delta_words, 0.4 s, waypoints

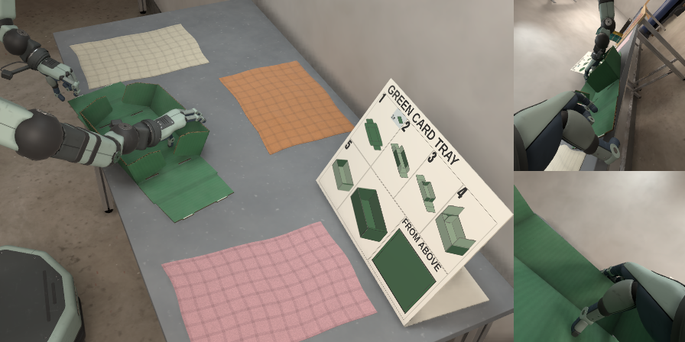R -164 944 1165, 35 81 48, 67 -57 48, 81, tips 13 -10 102, 18 91 104, 4 90 106, -10 91 102. L -486 966 1323, 38 91 -18, -81 42 42, 34, tips 13 -6 99, 13 -68 91, 5 -37 63, -8 -33 55. Base. Camera 982, 1 68 73, 100 -2 0

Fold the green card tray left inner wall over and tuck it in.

R left 4 down 14 near 2 tipaway 0t501496499i499496501m500500500r500500500 L right 4 down 10 near 2 tipnear 1 ccw 1 close 6t500494491i500502500m500500500r500500500 B500500500
